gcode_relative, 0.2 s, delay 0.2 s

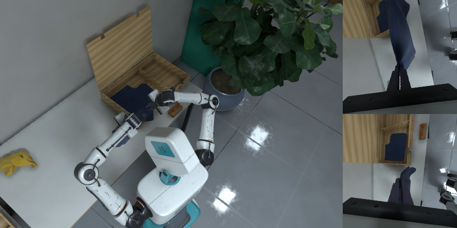R 468 -206 1224, 47 1 -88, -88 -6 -47, 7. L 456 17 1224, 47 0 -88, -88 -6 -47, 5. Base. Camera -194 464 2528, 34 -47 -82, -67 -73 13

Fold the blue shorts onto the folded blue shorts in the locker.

T1 G91 G1 X-0.1 Y-0.4 Z0.3 A0.0 B0.0 C0.0 S6.0
T2 G91 G1 X0.0 Y-0.3 Z0.0 A0.0 B0.0 C0.0 S0.0
M100 (base) -0.7 0.0 -4.5
